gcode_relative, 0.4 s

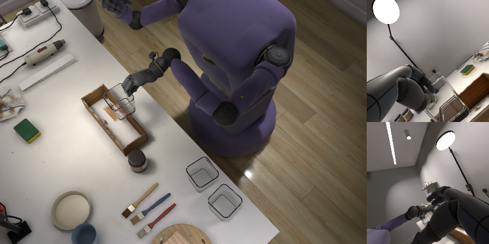R 468 -294 313, -43 87 -24, 76 50 43, 83, tips 17 -11 104, 26 92 107, 7 92 107. L 655 -14 202, 60 -5 -80, -80 4 -60, 0, tips 17 -33 105, 26 -48 106, 7 -48 106. Camera 951 667 1249, -30 -38 -87, -77 64 -1

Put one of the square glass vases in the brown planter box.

T1 G91 G1 X0.1 Y-0.4 Z-0.1
T2 G91 G1 X23.3 Y-80.6 Z-4.2 A-0.2 B-0.9 C2.7 S0.0
